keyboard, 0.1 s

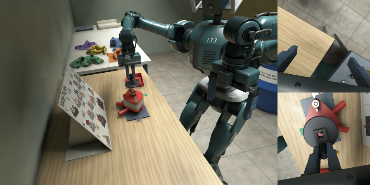R -74 442 944, 0 100 1, -98 0 -21, 15. L 232 335 483, 0 100 0, 50 0 -86, 110. Base. Camera 624, -4 49 87, 100 8 0

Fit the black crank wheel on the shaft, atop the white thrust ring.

R> x7
